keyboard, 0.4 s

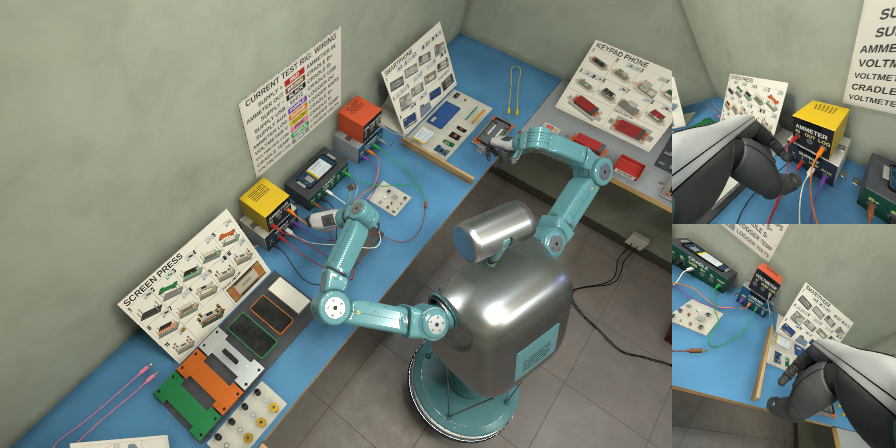R 541 1250 1043, -3 100 -2, -49 1 87, 11, tips 15 29 124, 15 65 125, 6 44 74. L -71 1248 809, -21 80 56, 94 1 34, 11, tips 15 -28 124, 16 -66 125, 6 -43 74. Base. Camera 1474, -1 85 53, 100 1 0

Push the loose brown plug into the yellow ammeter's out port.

R> x1 L> d97 f9 w45 k4 e15 x1
